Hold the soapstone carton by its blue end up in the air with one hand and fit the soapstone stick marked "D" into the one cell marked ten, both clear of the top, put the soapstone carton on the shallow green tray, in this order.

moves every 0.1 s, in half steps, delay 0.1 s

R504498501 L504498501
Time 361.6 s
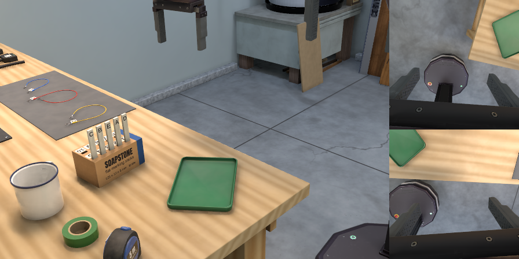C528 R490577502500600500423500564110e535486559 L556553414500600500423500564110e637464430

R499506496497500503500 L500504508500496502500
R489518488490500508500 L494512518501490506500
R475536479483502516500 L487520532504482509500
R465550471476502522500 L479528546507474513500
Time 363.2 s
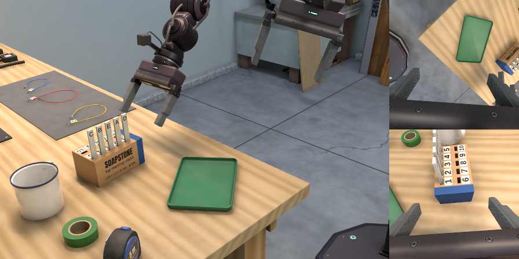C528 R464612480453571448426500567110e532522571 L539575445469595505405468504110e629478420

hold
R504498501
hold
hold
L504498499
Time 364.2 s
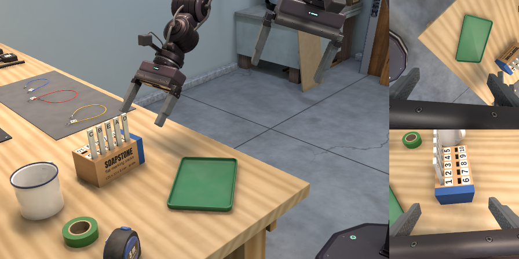C528 R465611480453571447426500567110e532521571 L539575445468595504405468504110e629477420

R497508497
R492516492500500502500
R486528485
R483536479
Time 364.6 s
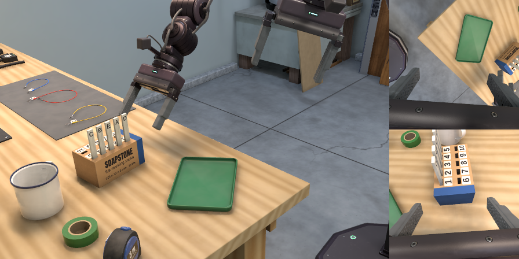C528 R463614479453571447426500567098e532529570 L539575445468595504405468504110e629477420

R481540478
R480536476
R485528479
R490520484
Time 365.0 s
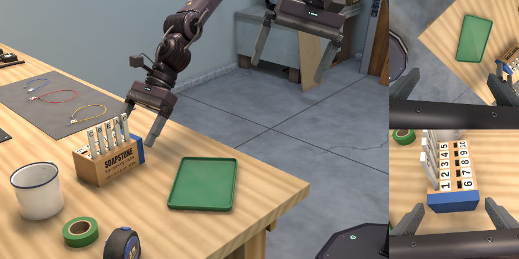C528 R458622474453570447426500567098e533541567 L539575445468595504405468504110e629477420

R496510491
R499506494
hold
R502498500
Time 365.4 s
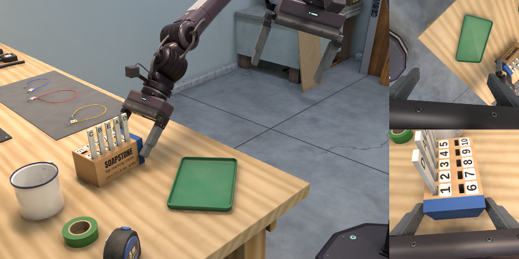C528 R456626471452570447426500567098e533547563 L539575445468595504405468504110e629477420

hold
R502496500500500500460
R502496502500500500460
R502498502500500500460
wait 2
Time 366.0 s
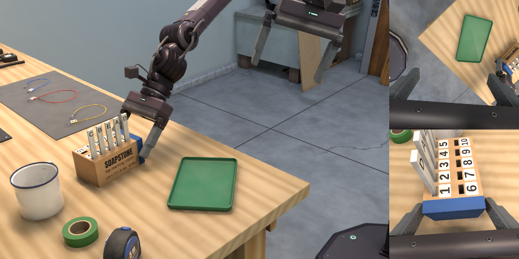C528 R456626471453571447426500567098e533547563 L539575445468595504405468504110e629477420

R504496499500500500460
R504496499500500500460
R502496502500500500490
R502496502500500500490
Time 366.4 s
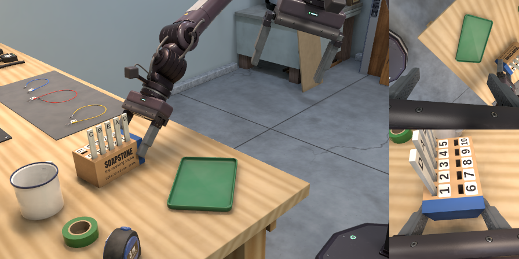C528 R456626471453571448426500567079e533547563 L539575445468595504405468504110e629477420

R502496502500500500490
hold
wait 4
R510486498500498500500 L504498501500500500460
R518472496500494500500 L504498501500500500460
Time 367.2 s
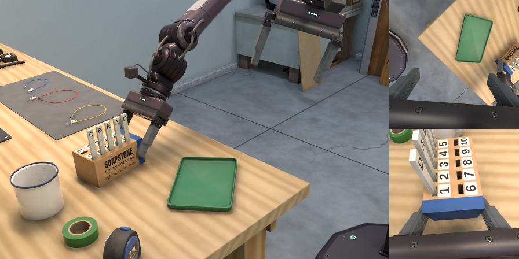C528 R456626471453571448426500567079e533547563 L539575445468595504405468504110e629477420

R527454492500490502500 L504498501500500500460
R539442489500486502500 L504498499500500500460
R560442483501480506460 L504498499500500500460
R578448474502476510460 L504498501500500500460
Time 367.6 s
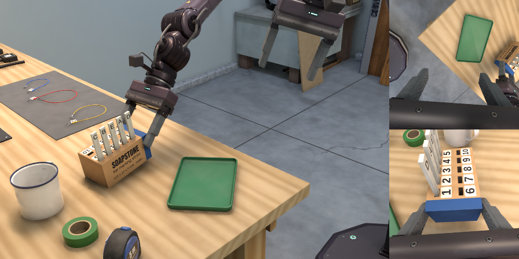C528 R463616469457571444420498560082e532537568 L539575445468595504405468504067e629477420

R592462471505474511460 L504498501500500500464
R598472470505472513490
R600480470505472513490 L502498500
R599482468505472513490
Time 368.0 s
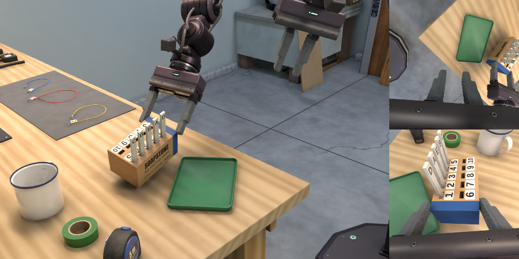C528 R480610464462570439411490545080e532529570 L540575445469595504405468504024e629477420

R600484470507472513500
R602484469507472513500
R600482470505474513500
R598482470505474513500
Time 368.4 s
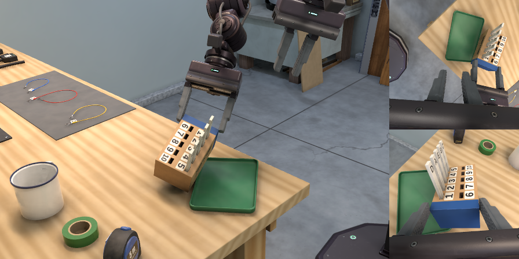C528 R504606456468569435405477522080e532526571 L539575445469595504405468504024e629477420

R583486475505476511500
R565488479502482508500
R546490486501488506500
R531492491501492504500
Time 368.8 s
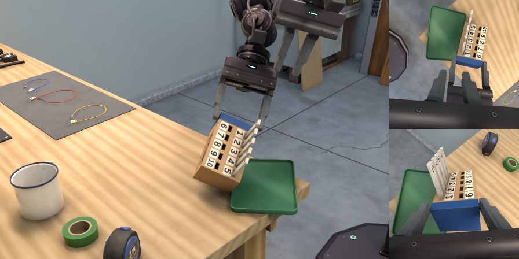C528 R520603451473569433405469507080e532531570 L539575445469595504405468504024e629478420

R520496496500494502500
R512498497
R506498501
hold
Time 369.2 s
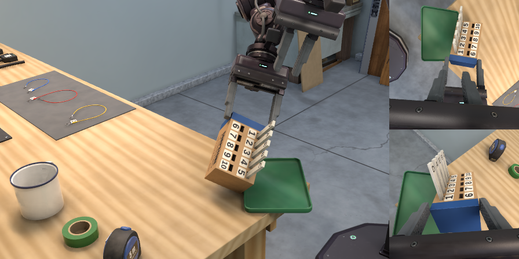C528 R523603450474569432406467504080e532532570 L539575445469595504405468504024e628478420

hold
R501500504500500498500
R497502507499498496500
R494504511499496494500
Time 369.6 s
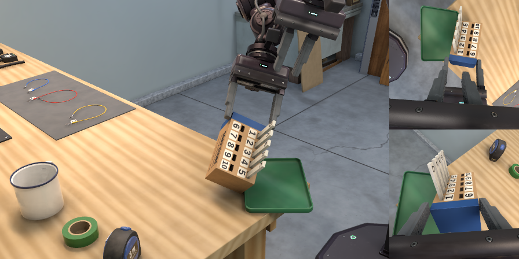C528 R523603450475569432405469504080e532530570 L539575445469595504405468504024e629478420

R491506516496496493500
R486508520496496491500
R482510520496494491500
R480512521495494489500
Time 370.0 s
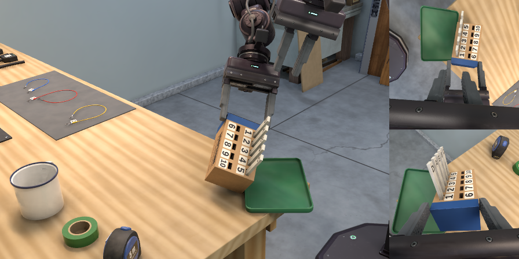C528 R520605453482568429403475501080e532522571 L539575445469595504405468504024e629478420

R480514519497492488500
R479514517497492488500
R479514517497494486500
R479516515497494486500
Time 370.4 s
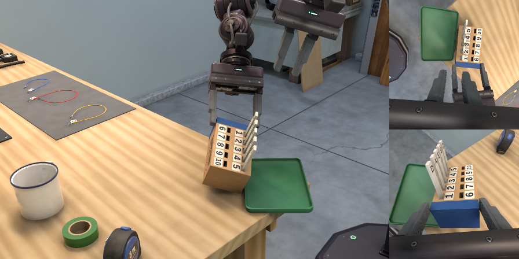C528 R516608457492568427401484495080e532520571 L539575445469595504405468504024e629478420

R479516515499492486500
R480516513499492486500
R480518511499492486500
R481518508499492486500
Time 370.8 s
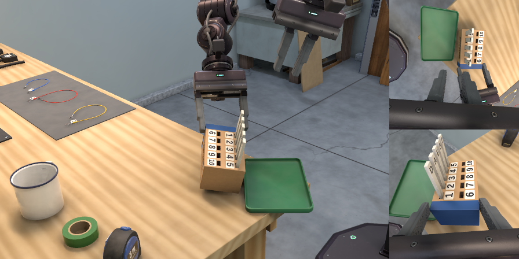C528 R510612460507566425401497488080e532525571 L539575445469595504405468504024e629477420

R481518508499492488500
R485516507502494489500
R489514505502494489500
R493510504500496492500
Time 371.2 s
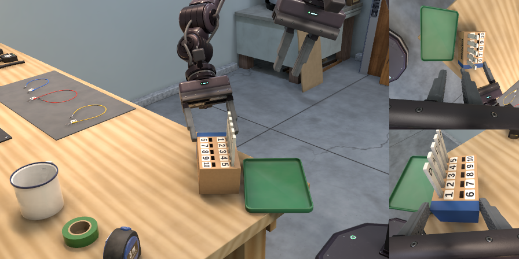C528 R506616462518565426402507483080e532535569 L539575445469595504405468504024e629477420

R497508503501496494500
R498506502501498496500
R500504502499498496500
hold
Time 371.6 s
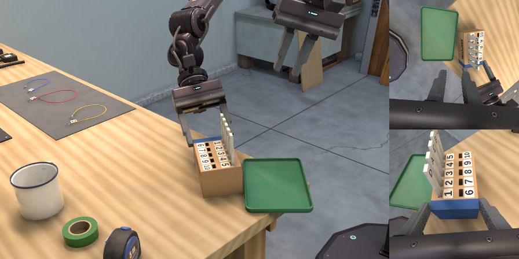C528 R504618462523564426403511480079e532538567 L540575445469595504405468504024e629477420

hold
hold
R502498502500500500500
hold
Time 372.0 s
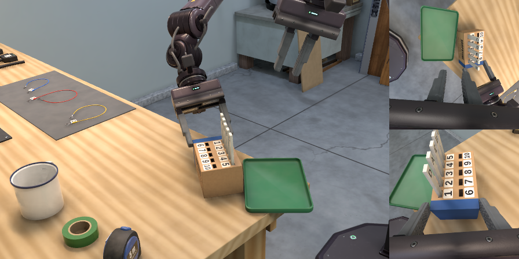C528 R504618462523563426403511479079e532539567 L540575445469595504405468504024e629478420

hold
hold
hold
hold
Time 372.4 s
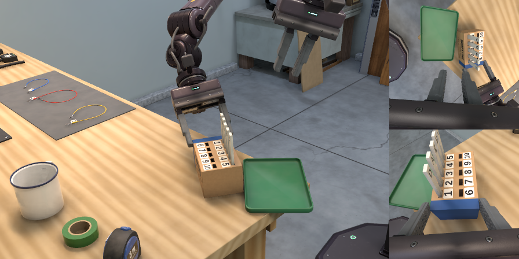C528 R504618462524563426403511479079e532538567 L539575445469595504405468504024e629478420

hold
hold
R504498501500500500518
hold
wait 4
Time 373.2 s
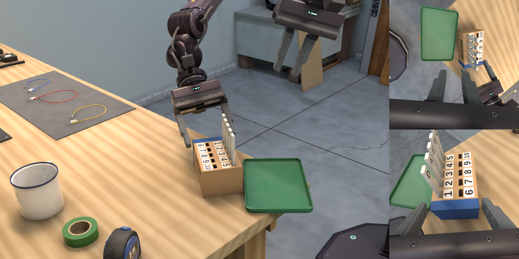C528 R504618462523563426403511479096e532538567 L539575445469595504405468504024e629477420

R502498500
R503510495500504502500
R504520489499506506500
R507526484498506509500
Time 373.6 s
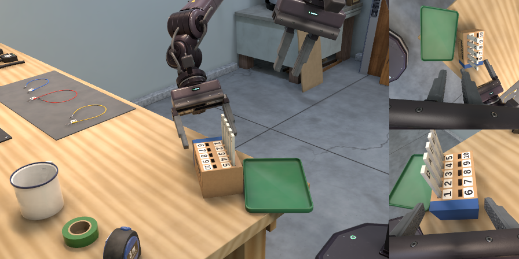C528 R504620461522563426402510481097e533540567 L539575445469595504405468504024e629477420

R506526482498508511500
R504522483498508509500
R503518487498506509500
R502514491499504506500
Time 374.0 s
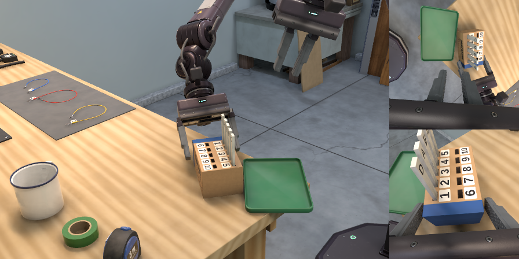C528 R505625457513563424401504486097e534544566 L539575445469595504405468504024e629477420

R505508495499502504500
hold
hold
R502498502500500500460
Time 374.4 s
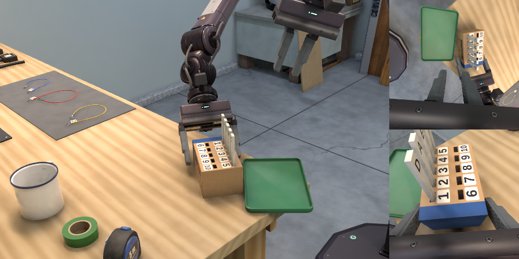C528 R505627456511563423401501487097e534545566 L539575445469595504405468504024e629477420

R502498502500500500460
R502498500500500500460
hold
R504498501500500500460
R504498501500500500490
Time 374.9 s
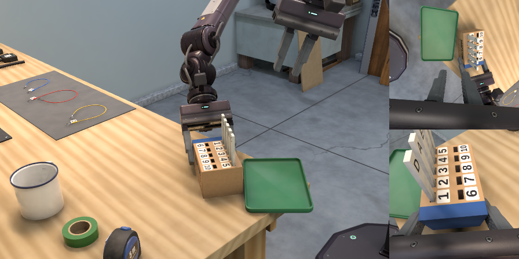C528 R505627456511563423401501487079e534546566 L539575445469595504405468504024e629477420

R502498502500500500490
R502498502500500500490
hold
hold
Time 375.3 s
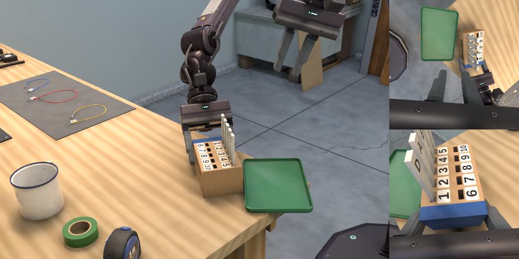C528 R505627456511563423401501487079e534546566 L539575445469595504405468504024e629477420

hold
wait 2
R502494502
R502490502
R504482499
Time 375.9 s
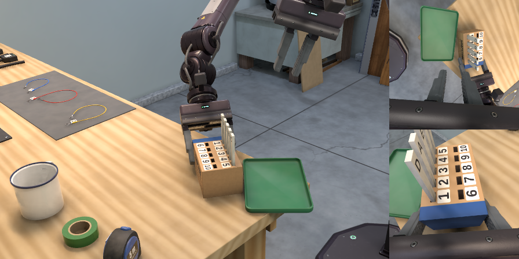C528 R505627457511563423401501487079e534545566 L539575445469595504405468504024e629477420

R504476499
R504470499
R502466502
R502466502
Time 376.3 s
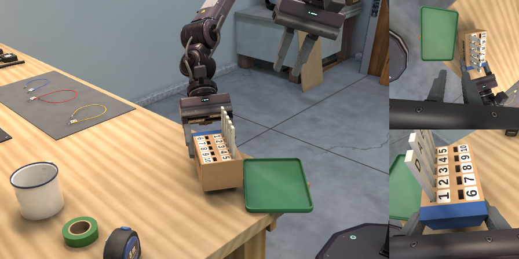C528 R505621456511563423401501487079e533541568 L539575445469595504405468504024e629477420

R502468500
R502470500
R502476502
R504484501
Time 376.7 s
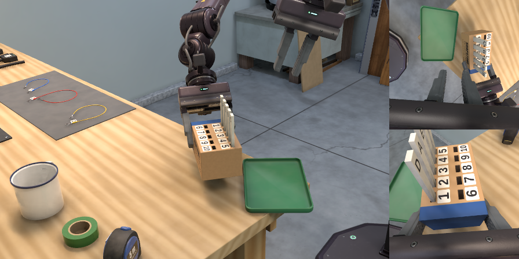C528 R505616456511563423401501487079e533537569 L539575445469595504405468504024e629477420

hold
hold
R502496502
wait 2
R511490495499504506500
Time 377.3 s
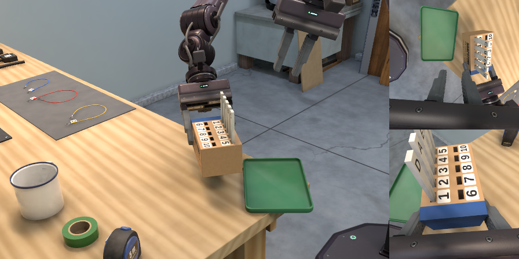C528 R505615456511563423401501487079e533536569 L539575445469595504405468504024e629477420

R522484489500506510500
R535476484500508516500
R543470480500510520500
R550466475499514525500
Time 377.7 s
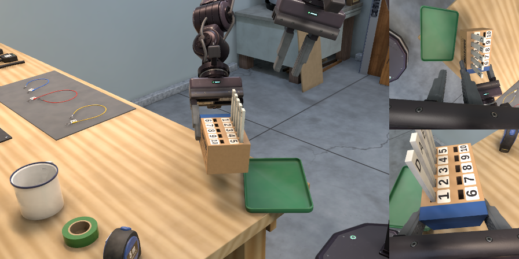C528 R511611453499564424401490493079e533530571 L539575445469595504405468504024e629477420

R551464472500514527500
R546468477501512522500
R537474484500508516500
R526482488499506513500
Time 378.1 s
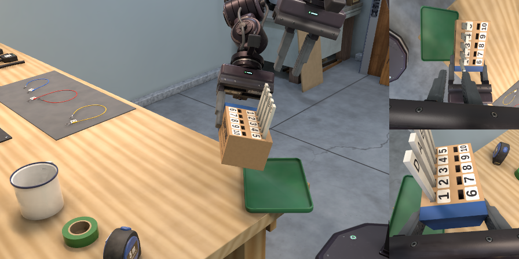C528 R520605448482563425403474501079e533530571 L540575445469595504405468504024e629477420

R519488494500504508500
R511490495499502504500
R508494498
hold
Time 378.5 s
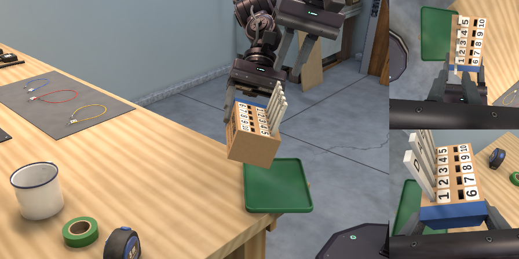C528 R523603447476562425405469504079e533533571 L539575445469595504405468504024e628478420

hold
hold
L498508502500498502500
L493520504
R502498500 L488534503
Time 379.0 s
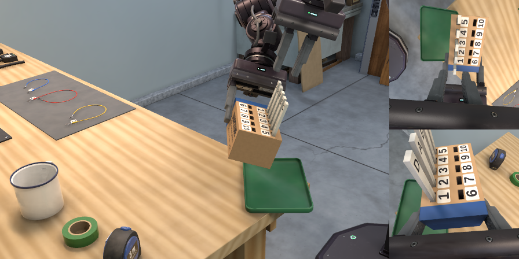C528 R523603447477562425405469504079e533533571 L539576446468595504405468503024e627479420

L486544503
L484548503e471544500
L486548503e472552494
L490540502e477550491
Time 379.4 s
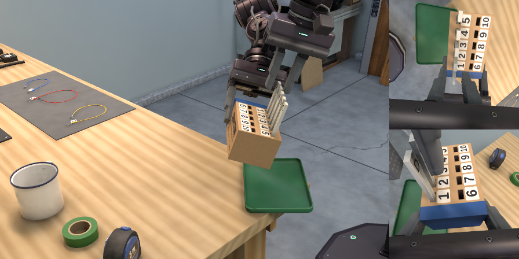C528 R523603447477562425405469504079e533533571 L535586446468595504405468503024e622488420

L494530501e482542492
L496520501e487530497
L498512502
hold
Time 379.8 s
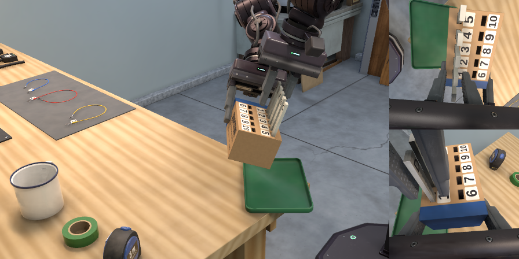C528 R523603447477562425405469504079e533533571 L533593446468595504405468503024e619494419

L502500502
L502498500500500500476
L504498499
hold
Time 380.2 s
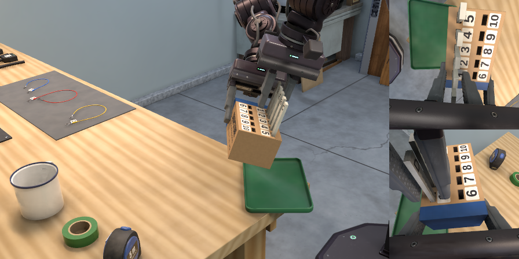C528 R523603447477562425405469504079e533533571 L532593446468595504405468503024e619494419

hold
hold
hold
hold
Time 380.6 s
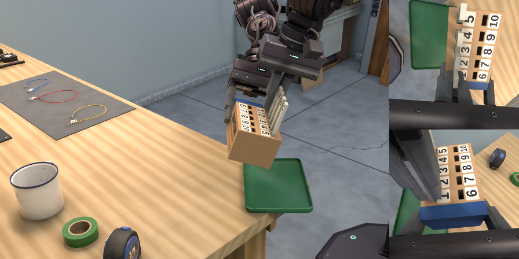C528 R523603447477562425405469504079e533533571 L533593446468595504405468503005e619494419

hold
L506488501
L510476500
L516462498
L520452498
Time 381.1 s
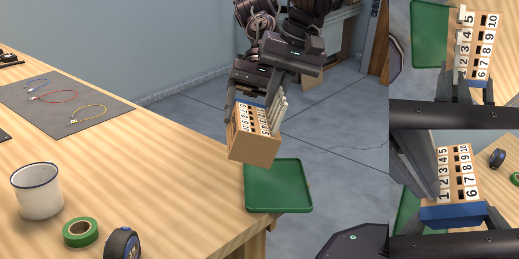C528 R523603447477562425405469504079e533533571 L534590446468595504405468503004e621491418

L522442497
L520440498
L500446492
L478456482
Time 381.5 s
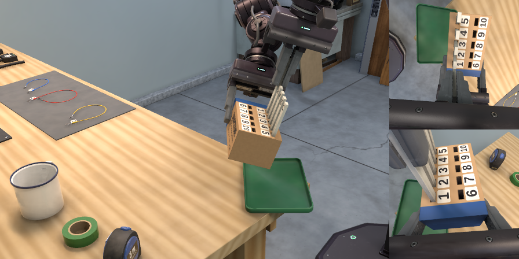C528 R523603447476562425405469504079e533533571 L537578446468595504405468503004e626484417

L468474466
L470490449
L483500440
L494500436
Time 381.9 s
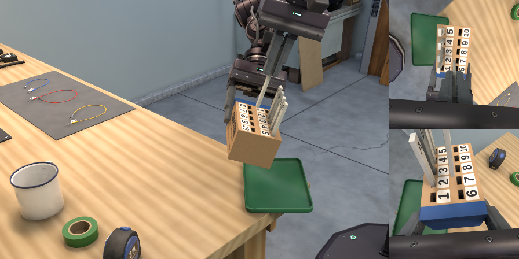C528 R523603447477562425405469504079e533533571 L530574437468595504405468503004e625485417

L498500445
L499502459
L500502471
L502500481
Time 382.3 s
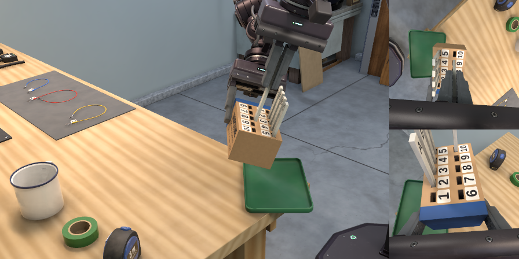C528 R523603446477562425405469504079e533533571 L529574426468595504405468503004e626486415

L502502491
L502506498
L500504502
L502502502
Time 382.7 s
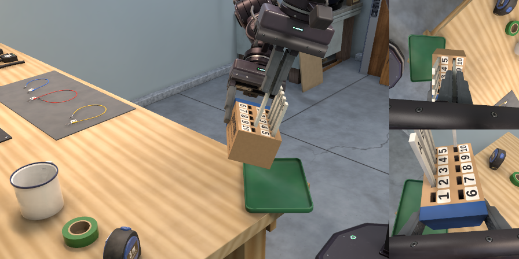C528 R523603447477562425405469504079e533533571 L529575424468595504405468503004e625487415

hold
hold
hold
hold
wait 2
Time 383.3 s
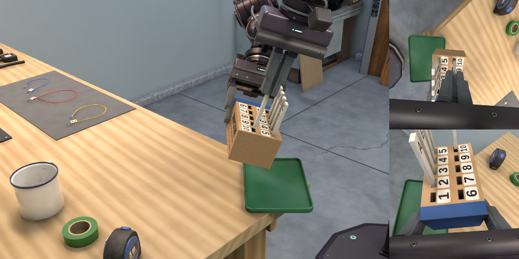C528 R523603447477562425405469504079e533533571 L528576424468595504405468503004e625487415

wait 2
L502502502
L502506502
L500508502
L498510500
L498512500
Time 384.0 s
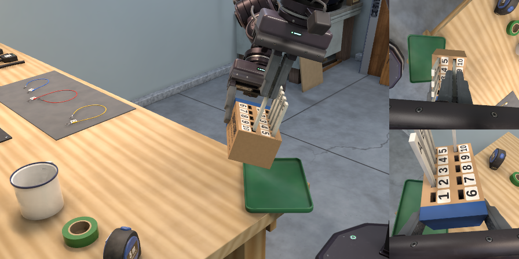C528 R523603447476562426405469504079e533533571 L528577424468595504405468503004e624489415

L498518500
L496526501
L495532503
L493532506
